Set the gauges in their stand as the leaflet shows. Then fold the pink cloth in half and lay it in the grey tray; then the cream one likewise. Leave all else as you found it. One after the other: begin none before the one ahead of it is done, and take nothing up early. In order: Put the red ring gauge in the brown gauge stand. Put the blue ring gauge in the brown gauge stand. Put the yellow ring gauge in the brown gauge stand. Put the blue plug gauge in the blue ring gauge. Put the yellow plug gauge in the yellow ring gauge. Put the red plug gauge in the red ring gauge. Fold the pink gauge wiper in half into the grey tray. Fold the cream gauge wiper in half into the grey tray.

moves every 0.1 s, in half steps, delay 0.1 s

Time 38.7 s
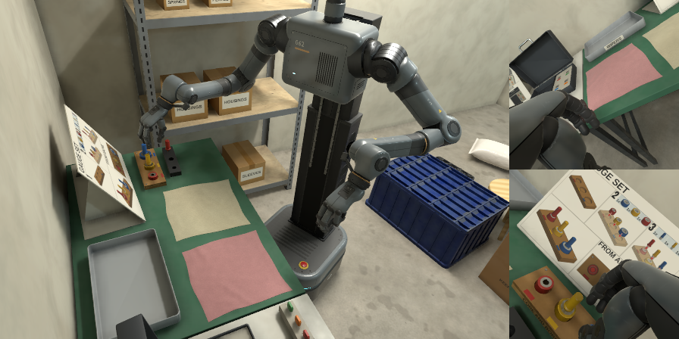C538 R416701550495600494422493438027t517525624i526569625m506568624r487540566e501670632 L565697443499600500579501562056t517489624i527418625m506417625r487460567e661654505

R532500568
R523500551
R513502528
hold
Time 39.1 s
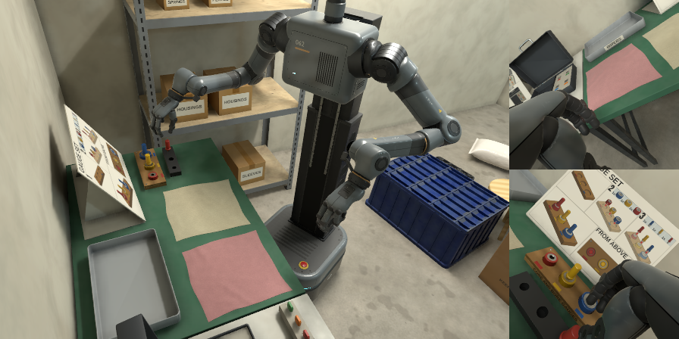C538 R423701564495600496423494437027t517525624i526569625m506568624r487540567e508667641 L565697443499600500579501562056t517489624i527418625m506417625r487460567e661654505

hold
hold
R500522498
R497544496
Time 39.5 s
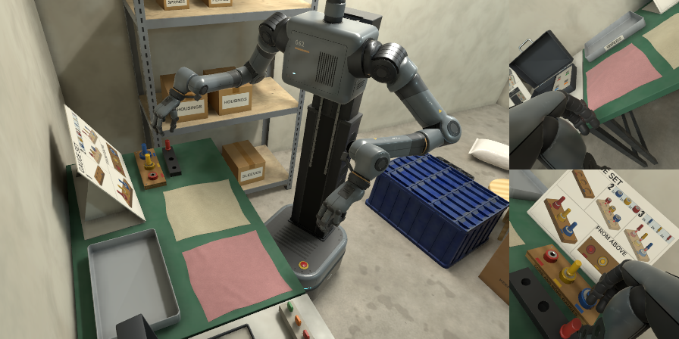C538 R423701564495600496423494437027t517525624i526569625m506568624r487540567e509667640 L565697443499600500579501562056t517489624i527418625m506417625r487460567e661654505

R497550496
R500548498t500503500i500497500m500498500
R500544500t500505500i500495500m500495500
R500536500t500505500i500495500
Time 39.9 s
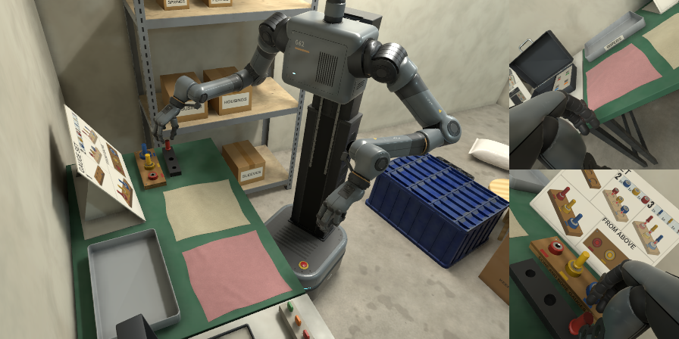C538 R422713563496600496423494437022t517528624i525566625m506566624r487540567e510669638 L565697443499600500579501562056t517489624i527418625m506417625r487460567e661654505

R500520500t500505500i500495500m500495500
Rt500505500i500495500m500495500
Rt500505500i500495500m500495500
Rt500500499i500499500m500495500
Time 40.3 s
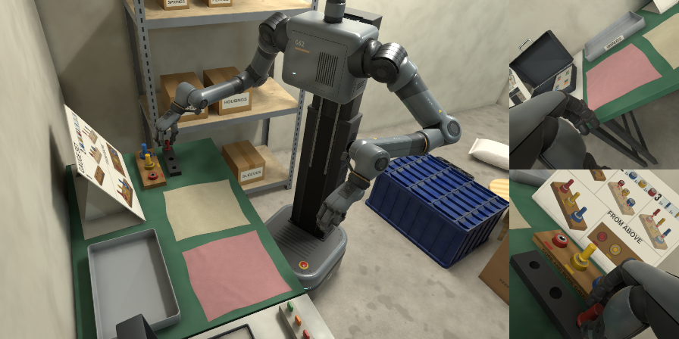C538 R422716563496600496423494437012t517532624i525562625m506561624r487540567e511669638 L565697443499600500579501562056t517489624i527418625m506417625r487460567e661654505

Rt500502500i500498500m500499500
Rt501509498i500495499m500498499r500500499
Rt502516495i499492497m500496497r500500497
Rm500495497
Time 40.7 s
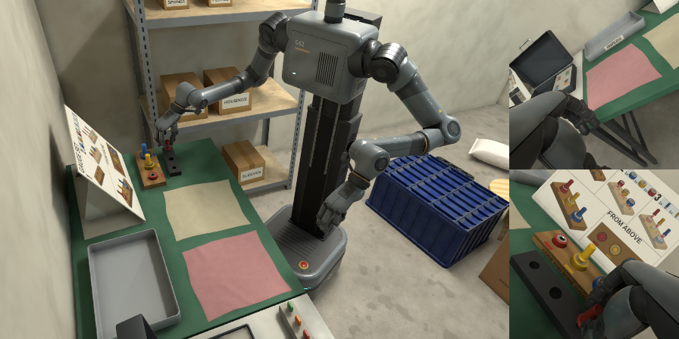C538 R422716563496600496423494437010t517533624i525560625m506559625r487540566e511669638 L565697443499600500579501562056t517489624i527418625m506417625r487460567e661654505

R502496500t502515495i499491497m500494497r500500497
R500472500r500500497
R500446498m500494498r500500497
R497434484r500500497
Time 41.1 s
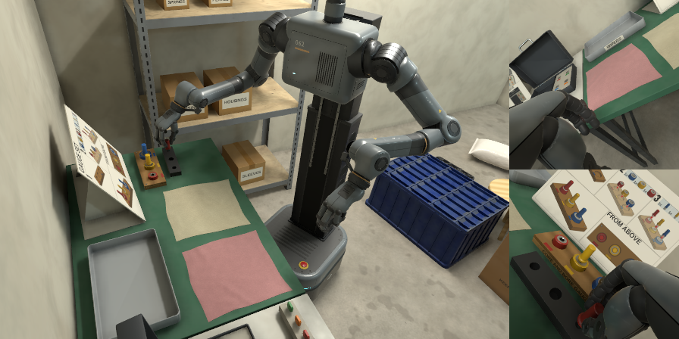C538 R422712563496600496422494437009t517534623i525561625m506559624r487540562e510669639 L565697443499600500579501562056t517489624i527418625m506417625r487460567e661654505

R494438466
R491458437t502516495i499490496m500493497r500501497
R487478411t502518494i499489496
R483492399t502516495i499490497r500501498
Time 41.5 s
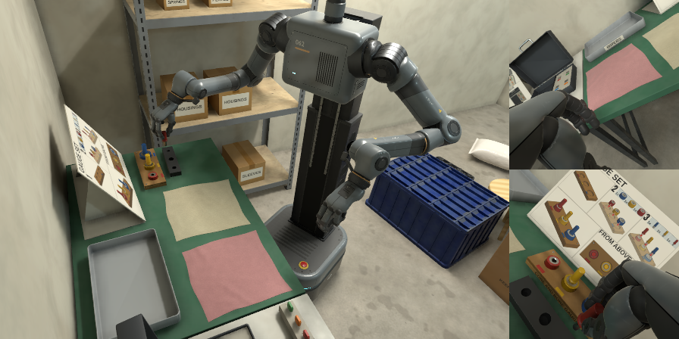C538 R420700550496600496423494437008t516534623i525560625m506558624r487541558e501670631 L565697443499600500579501562056t517489624i527418625m506417625r487460567e661655505

R484498395500498500500r500501499
R486504395t502514496i499491497m500495498r500501499
R487508401t502516495i499490497m500494498r500501499
R488514419t503518494i499489496m500493497r500501499
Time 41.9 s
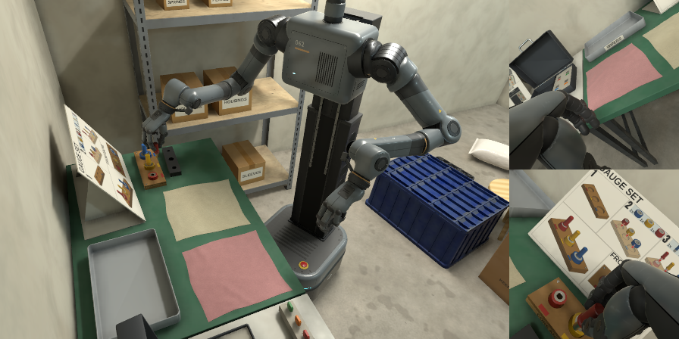C538 R417701531496600496423495436008t516534623i525560625m506558624r487542557e491672614 L565697443499600500579501562056t517489624i527418625m506417625r487460567e661654505

R492520441t503519494
R497514470i499488496
R501504492
hold
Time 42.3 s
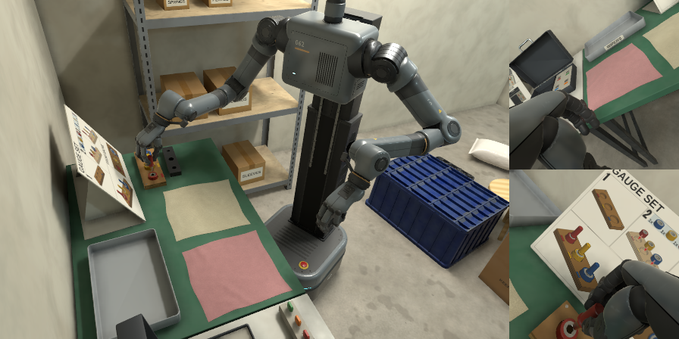C538 R416704520496600496423494436008t516535624i525560625m506558624r486543556e489672607 L565697442499600500579501562056t517489624i527418625m506417625r487460567e661654505

Rt503515495i499490496m500494497
Rt502513496i499491497m500495498
hold
R500508500
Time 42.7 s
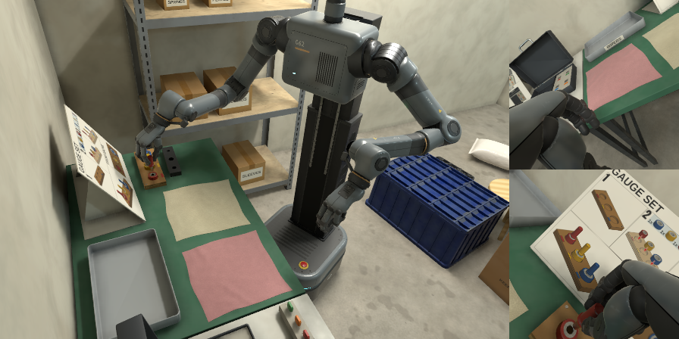C538 R416704520495600496423494436008t516534624i525560625m506558624r486543556e489672607 L565697443499600500579501562056t517489624i527418625m506417625r487460567e661654505

R500520502498500498500
R500528502
R498526500
R500526500
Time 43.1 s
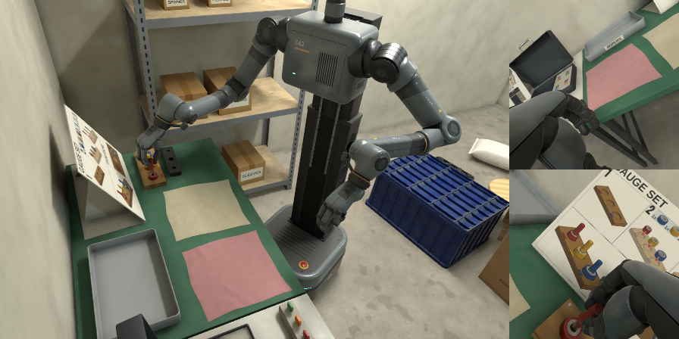C538 R416709520496600495423494436008t516534624i525561625m506558624r486543556e491673607 L565697443499600500579501562056t517489624i527418625m506417625r487460567e661654505

R500528500
R500524500
R502512500
hold
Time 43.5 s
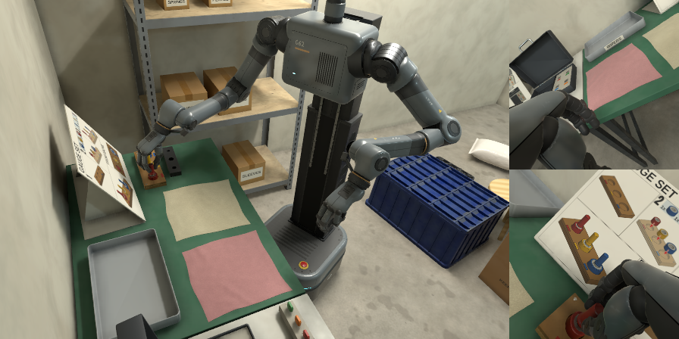C538 R416714520496600495423494436008t516534624i525561625m506558624r486543556e492673607 L565697443499600500579501562056t517489624i527418625m506417625r487460567e661654505

hold
hold
R500500500t501507498i500495499m500497499
R500498500t500499500i500499500m500499500
Ri500501500m500501500
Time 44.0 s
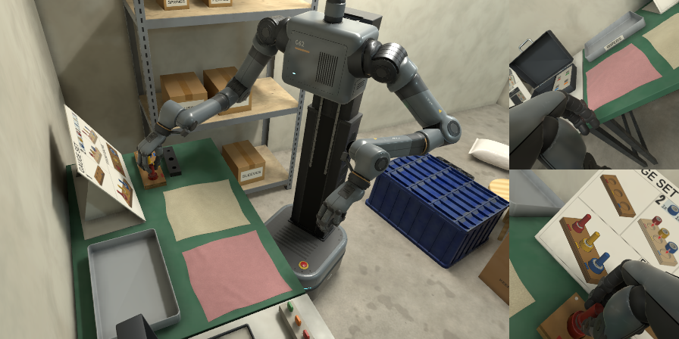C538 R416714520496600495423494436011t516532624i525561625m506559625r486543556e492673607 L565697443499600500579501562056t517489624i527418625m506417625r487460567e661654505

R498496500t500499500i500502500m500502500
Rt500499500i500503500m500503500
R500492500t500498500i500503500m500503500
R502468500t500492500i501507500m500508500r500499504
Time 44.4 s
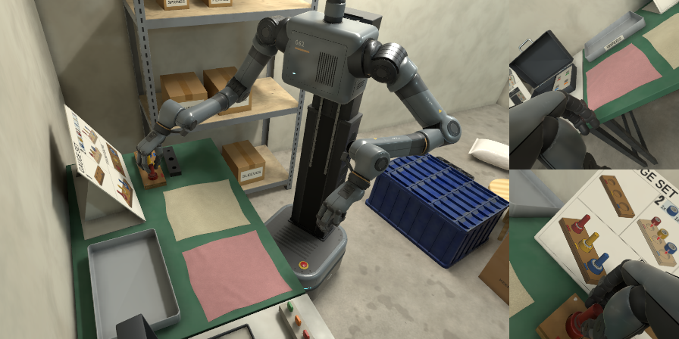C538 R416713520496600495423494436015t516531624i525564625m506561625r486543556e491673607 L565697443499600500579501562056t517489624i527418625m506417625r487460567e661654505

R508446499t500499500i500500499m500502500r500499505
R531446491t501495500i500503500m500505500r500499505 L500500500
R559462480t501492500i501507500m500509500r500499505
R584480472502500500500t500486500i501514500m500514500r500499505 L500500498
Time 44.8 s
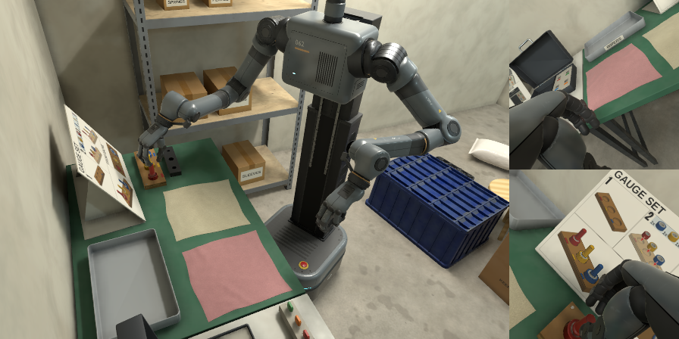C538 R422703518496600495423494437028t517525624i526569625m506569625r487541562e493674607 L565697443499600500579501562056t517489624i527418625m506417625r487460567e661655505

R600494467t500486500i501514500m500514500r500499504
R603500464502500498500
R603502464 L498498500
R603502464502500498500e536512488
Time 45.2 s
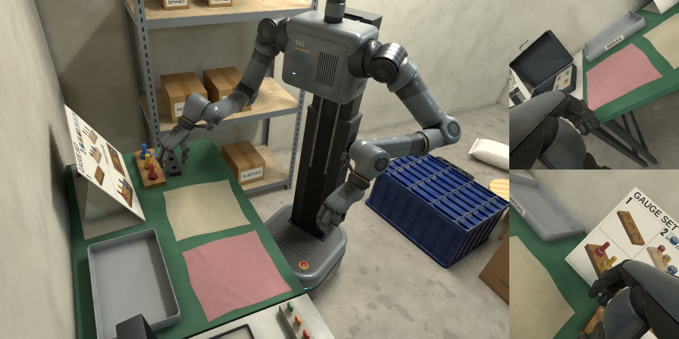C538 R445702510497600496423495437054t517511624i527583625m506582625r487540566e502678605 L565697442499600500578501562056t517489624i527418625m506417625r487460567e661655504

R603502464 L498500498500498500500
R603500464502500500500 L500500498
R603500464e533508480
R603500464502500498500e508502485
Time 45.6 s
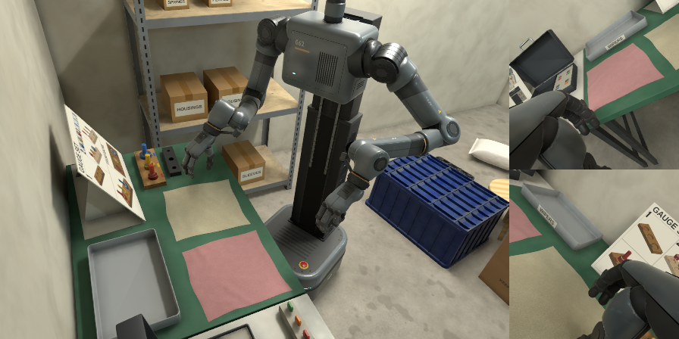C538 R468702502497600497423496437055t517511624i527583625m506583625r487540566e510680602 L565697442499600500578500563056t517489624i527418625m506417625r487460567e660655504

R603500462502500498500e487498482 L500500500
R602500465e490498475
R603502464502500498500e494498466 L498500498
R605500462e481494459
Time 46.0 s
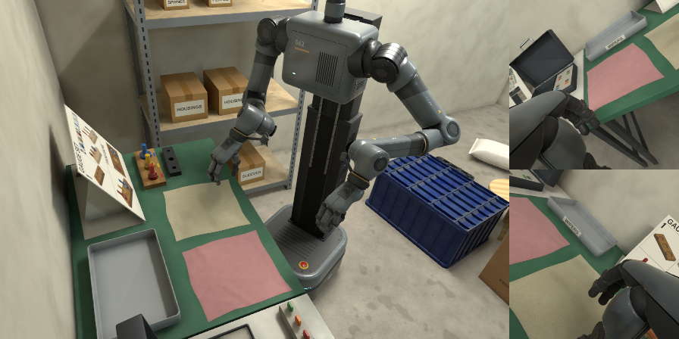C538 R491702494498600498422497437055t517511624i527583625m506583625r487540566e508680597 L565697442499600500578501563056t517489624i527418625m506417625r487460567e660655504

R603498462502500498500e467488449
R602500465e468484441
R602502465502500498500e491486435 L498498500
R604500466e524494437
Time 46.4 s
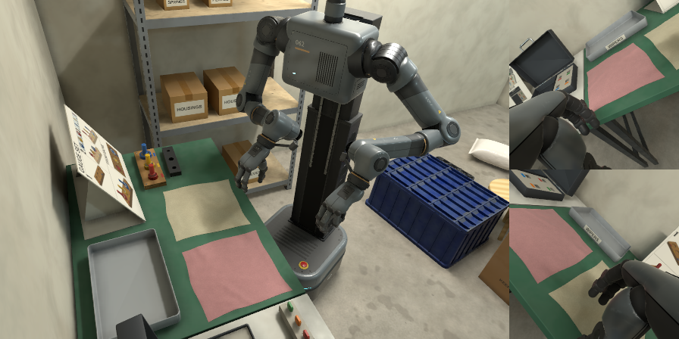C538 R513702486499600499422498437055t517511624i527583625m506583625r487540566e503677584 L565697442500600500578500563056t517489624i527418625m506417625r487460567e660655504

R602498467502500498500e545496442 L500500498
R586498471
R565500477
R534500488
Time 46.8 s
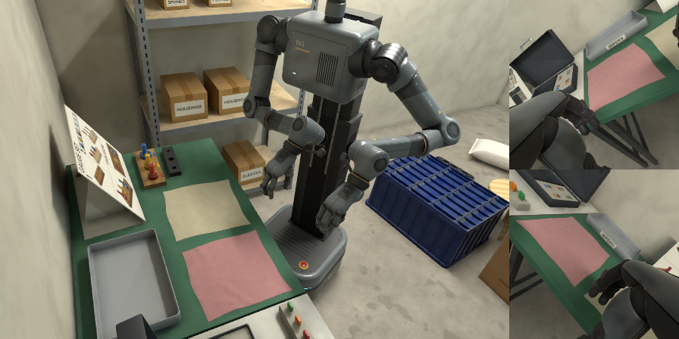C538 R532702480499600499422499437055t517511624i527583625m506583625r487540566e513676574 L565697441499600500578501563056t517489624i527418625m506417625r487460567e660655504

hold
hold
hold
hold
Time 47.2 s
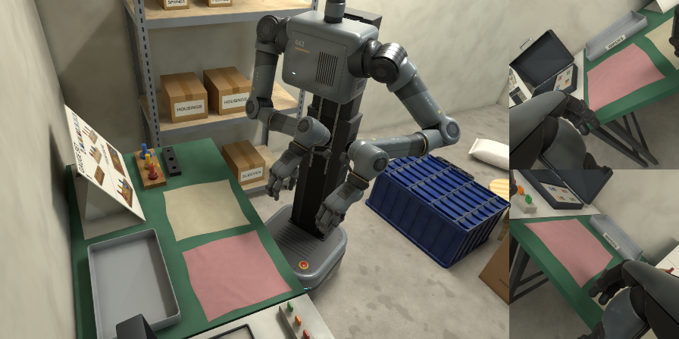C538 R533702480499600499422499437055t517511624i527583625m506583625r487540566e513676573 L564697442499600500578501563056t517489624i527418625m506417625r487460567e660655504

hold
R500500500 B503500503
B511500513
B523501527
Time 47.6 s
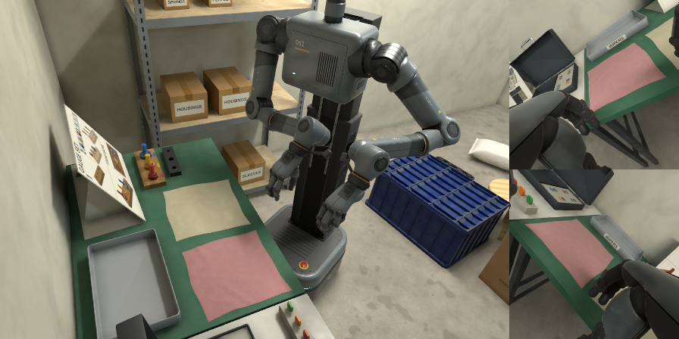C538 R535702478499600499424499435055t517511624i527583625m506583625r487540566e512676570 L567697440499600500576501564056t517489624i527418625m506417625r487460567e660655504

R501502494502498500500 L499502494500498500500 B534501538
L499504492 B544501544
B551502553
R498502498 L500502498 B556502564
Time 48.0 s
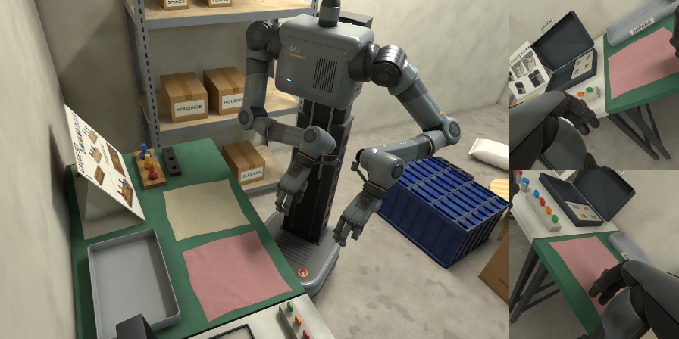C538 R542702453500600500437500422055t517511624i527583625m506583625r487540566e504676545 L580697422500600499563501578056t517489624i527418625m506417625r487460567e660655503

B558503568
B557502568
B553502565
B548502558
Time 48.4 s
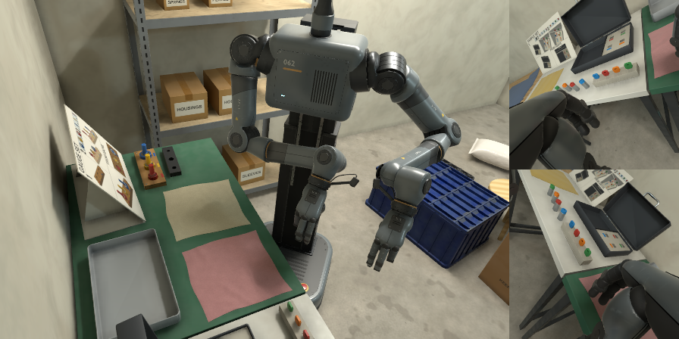C538 R553702430500600500453500412055t517511624i527583625m506583625r487540566e498676509 L596697407500600500548501588056t517489624i527418625m506417625r487460567e660655501

B540501550
B530500537
B519500523
hold
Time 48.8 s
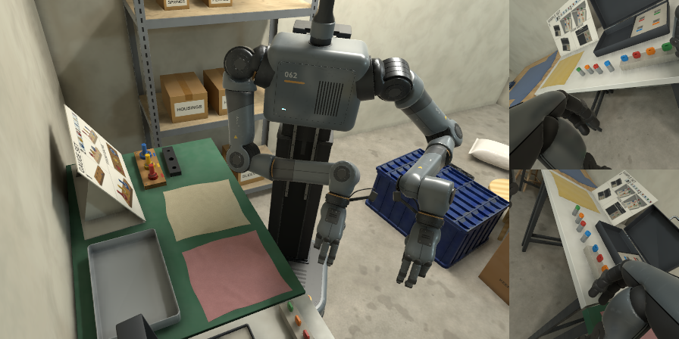C538 R562702416500600500463500407055t517511624i527583625m506583625r487540566e499676489 L608697398500600500537500593056t517489624i527418625m506417625r487460567e661655500

R497498505 L497496505 B500500497
B499500486
R498498502 B500500475
R497500496500502500500 L497502496 B500500463
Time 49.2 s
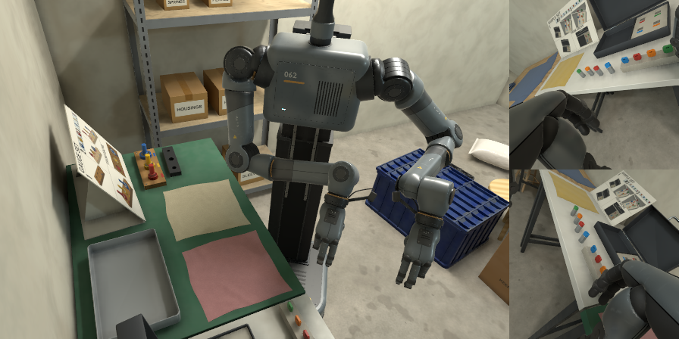C538 R556702417500600500458499409055t517511624i527583625m506583625r487540566e497676491 L601697396499600499542501591056t517489624i527418625m506417625r487460567e659655495

L497502494502502500500 B500500452
R498500500 L496500499 B500500443
B500500436
B500500430
